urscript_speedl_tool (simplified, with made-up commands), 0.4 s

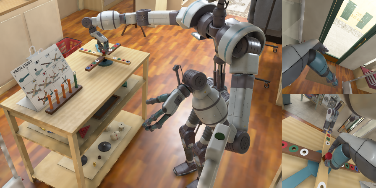R -287 1079 1980, 4 100 -2, 79 -4 -61, 15, tips 21 33 153, 24 82 155, 9 54 88. L 41 800 912, -82 57 12, 8 -10 99, 119, tips 21 14 152, 30 -130 154, 6 -130 154. Base. Camera 1182, 1 61 80, 100 -1 0

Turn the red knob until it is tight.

right: speedl(in_tool([0.001, -0.001, 0.001, 0.02, -0.07, 1.34]), a=5)
right: rq_move(254)
right: set_thumb([0.002, 0.001, -0.001])
right: set_index([0.000, 0.000, 0.000])
right: set_middle([0.000, 0.000, -0.011])
left: speedl(in_tool([0.000, 0.000, 0.000, 0.00, 0.00, 0.00]), a=5)
left: rq_move(0)
left: set_thumb([0.000, 0.000, 0.000])
left: set_index([0.000, 0.000, 0.000])
left: set_middle([0.000, 0.000, 0.000])
set_base([0.000, 0.000, 0.000])
